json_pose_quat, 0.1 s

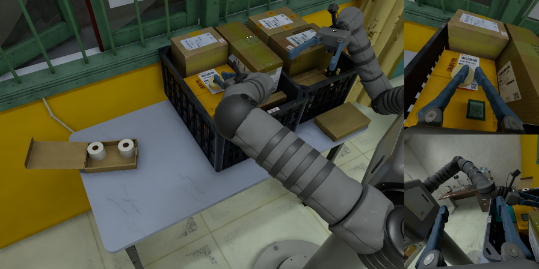R 383 -250 405, 12 99 -7, 97 -13 -22, 124. L 665 -183 241, 77 -41 -49, -44 -90 6, 15. Camera 209 605 1020, 36 -52 -78, -82 -57 0
{"right": {"position": [0.383, -0.250, 0.405], "rotation": [0.506, -0.597, -0.422, -0.457], "gripper": 0.124}, "left": {"position": [0.665, -0.183, 0.241], "rotation": [0.138, 0.845, -0.179, 0.485], "gripper": 0.015}}

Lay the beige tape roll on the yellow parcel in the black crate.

{"left": {"position": [0.664, -0.183, 0.223], "rotation": [0.136, 0.848, -0.178, 0.481], "gripper": 0.000}}
